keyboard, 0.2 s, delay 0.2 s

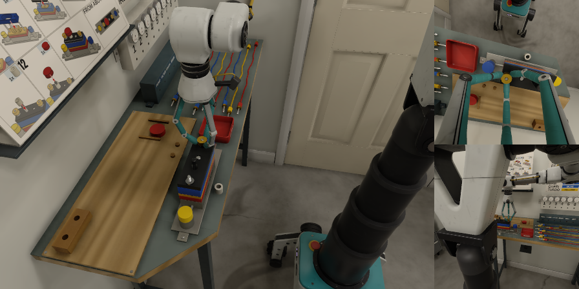R -53 552 549, 0 100 -1, -48 0 -88, 20, tips 0 -16 198, 14 7 199, -15 8 198. Base. Camera 663, -2 72 69, 100 3 0

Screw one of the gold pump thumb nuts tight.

> a1 w1 e23 x15
